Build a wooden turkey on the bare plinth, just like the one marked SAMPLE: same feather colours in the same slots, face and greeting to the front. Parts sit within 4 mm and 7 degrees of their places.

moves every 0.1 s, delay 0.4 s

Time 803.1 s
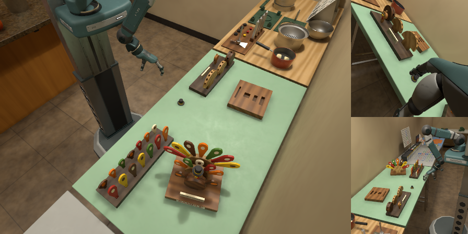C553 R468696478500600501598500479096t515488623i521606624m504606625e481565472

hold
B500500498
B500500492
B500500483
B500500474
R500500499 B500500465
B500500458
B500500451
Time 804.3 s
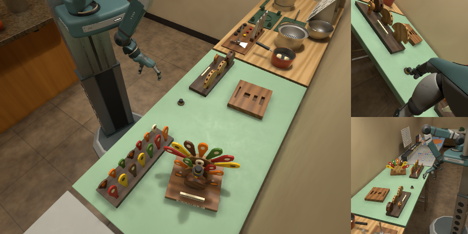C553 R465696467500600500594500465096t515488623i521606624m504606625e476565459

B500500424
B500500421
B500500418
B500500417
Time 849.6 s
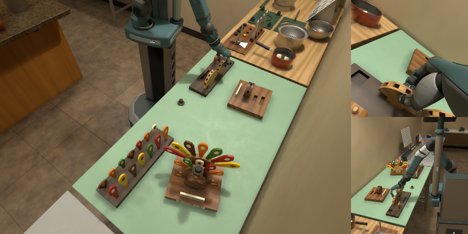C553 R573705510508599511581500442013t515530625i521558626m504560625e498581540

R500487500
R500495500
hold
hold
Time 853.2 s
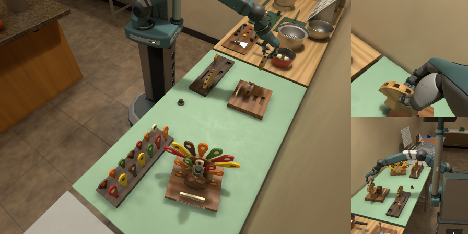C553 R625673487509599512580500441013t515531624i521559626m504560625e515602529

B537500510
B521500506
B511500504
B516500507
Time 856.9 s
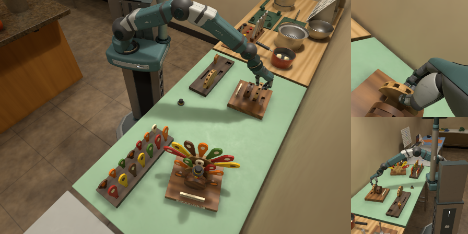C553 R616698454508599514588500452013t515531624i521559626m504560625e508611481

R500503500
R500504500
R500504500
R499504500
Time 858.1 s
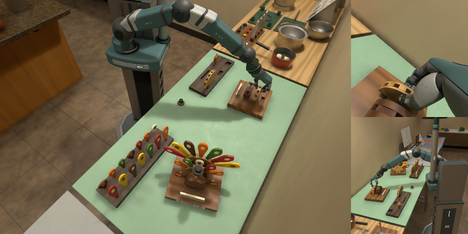C553 R616703454508599514588500452013t515531624i521559626m504560625e509614480

hold
Rt502510497i500494498m500497499
Rt500499500i500499500m500499500
Rt500498500i500502500m500502500
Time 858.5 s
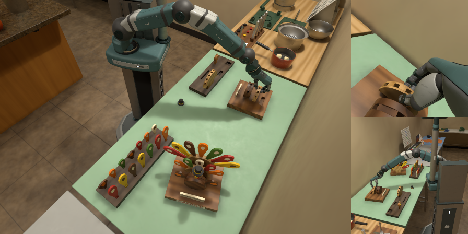C553 R616704454508599514588499452013t515531624i521559626m504560625e509614480

Rt500496500i500504500m500504500
Rt500495500i500509499m500507500
Rt500495500
Rt500496500i500504500
hold
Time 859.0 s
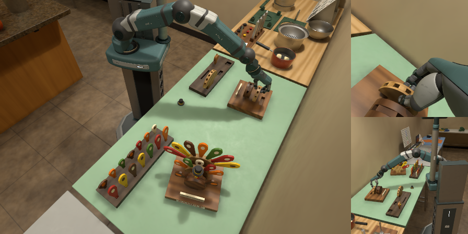C553 R616704454508599514588500452018t515528624i521562626m504562626e509614480

R499491500t500497500i500499500
R497476500
R490465502t499498500
R479463507t500502500
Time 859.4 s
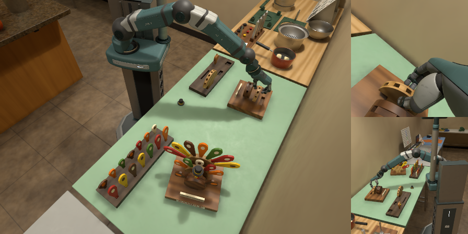C553 R616704454508599514588500452027t515526624i521568626m504567626e509614480

R469470513501501499500t500503500
R461481518502502499500
R456490520503503499500
R453496521503503499500
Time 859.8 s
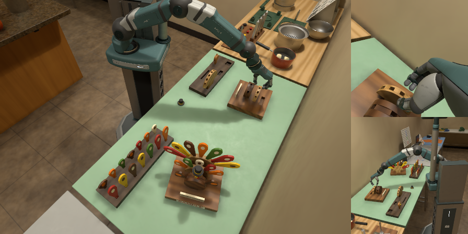C553 R612692455508599514588499452029t515524624i521568626m504568626e504604482

R453500522503502499500
R453502521503502500500
R453503521503502500500
R453503520503502499500
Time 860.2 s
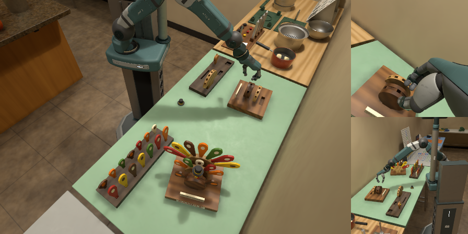C553 R594687463512598517586498448026t515526624i521568626m504568626e491587486

R453504520503502499500
R454504519503502499500
R456505517503502500500
R460504515503502500500
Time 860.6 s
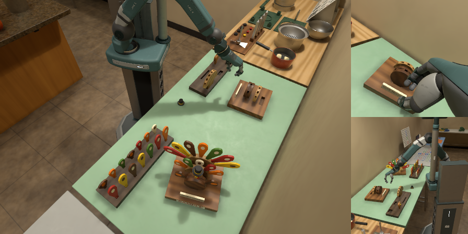C553 R574687472515597520584498446026t515526624i521568626m504568626e479577491

R471503511502502500500
R487502505
hold
hold
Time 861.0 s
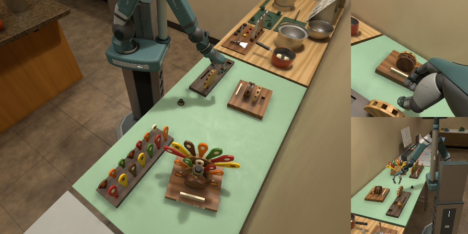C553 R555689479517596523582499443026t515526624i521568626m504568626e468571494

hold
R501514502t500495500i500505500m500505500
R504528504
R505531504501500500500
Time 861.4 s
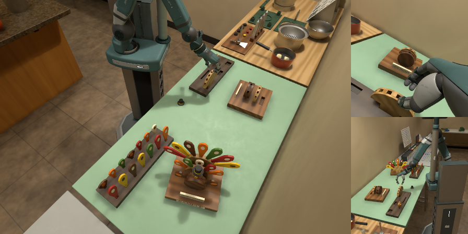C553 R552690480517596523582500442026t515526624i521568626m504568626e466570495

R503524503i500501500
R500513502
hold
R500501500
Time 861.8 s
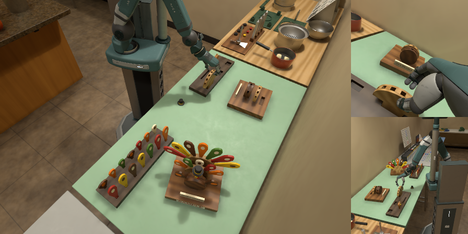C553 R553699481517596524582500442035t515522624i521572626m504572626e474574493

hold
Rt500505500i500494499m500494499
hold
Ri500495500m500494500
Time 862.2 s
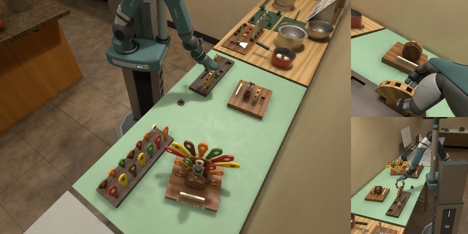C553 R553702482517595525582500442036t515521624i521572626m504572626e478576492

Rt500504500i500497500m500495500
Ri500497500m500495500
Rt500504500i500496500m500495500
Rt500504500i500496500m500495500
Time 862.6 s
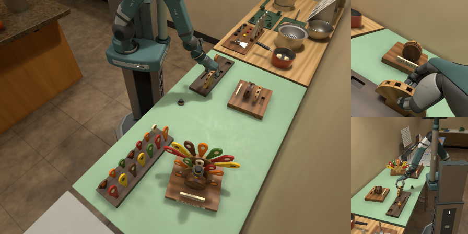C553 R553702482517595525582500442026t515526624i521567625m504567625e478576492

Rt500504500i500496500m500495500
Rt500499500i500496500m501500500
Ri500496500
Rt500505499i500499500m500497499
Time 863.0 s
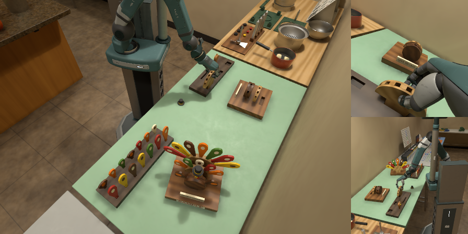C553 R553702482517595525582500442017t516529624i521563625m504561626e478576492

Rt501514496i500495498m500494498
Rt501521494i499491496m500493497
Rt502521494i499489496m500492497
R500499500
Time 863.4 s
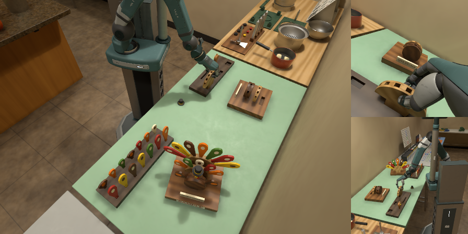C553 R553702482517595525582500442017t515528625i521560626m504560625e478576492

R500495500i500489496
R500491500
R499487500t501519493
R499483500
